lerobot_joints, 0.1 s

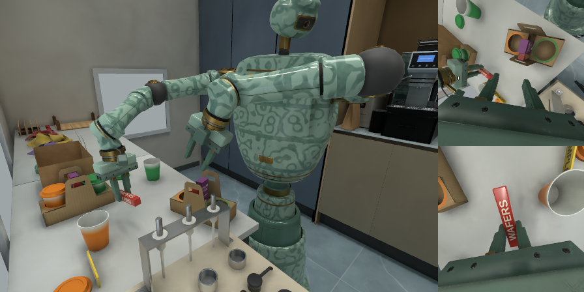R joints 89 36 -100 63 123 -86 142, 584 -276 91, -2 11 -99, 100 -2 -3, 21. L joints 105 15 -102 92 120 -63 97, 476 -67 224, 4 -44 -90, -9 89 -45, 50. Torso joints 338. Base. Camera 904 313 456, -77 -55 -32, -58 81 1
{"right_j1.pos": 89.3, "right_j2.pos": 36.0, "right_j3.pos": -100.1, "right_j4.pos": 63.3, "right_j5.pos": 122.7, "right_j6.pos": -86.1, "right_j7.pos": 142.2, "right_grip.pos": 19, "left_j1.pos": 105.3, "left_j2.pos": 14.8, "left_j3.pos": -101.8, "left_j4.pos": 92.3, "left_j5.pos": 119.5, "left_j6.pos": -63.2, "left_j7.pos": 97.1, "left_grip.pos": 45, "t1.pos": 337.8, "forward.pos": 0.0, "left.pos": 0.0, "turn_left.pos": 0.0}

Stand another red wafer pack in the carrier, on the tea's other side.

{"right_j1.pos": 88.0, "right_j2.pos": 40.2, "right_j3.pos": -94.4, "right_j4.pos": 72.3, "right_j5.pos": 130.6, "right_j6.pos": -84.0, "right_j7.pos": 140.4, "right_grip.pos": 18, "left_j1.pos": 102.2, "left_j2.pos": 23.4, "left_j3.pos": -95.2, "left_j4.pos": 95.6, "left_j5.pos": 119.9, "left_j6.pos": -57.9, "left_j7.pos": 89.2, "left_grip.pos": 45, "t1.pos": 337.7, "forward.pos": 0.0, "left.pos": -0.1, "turn_left.pos": 0.0}
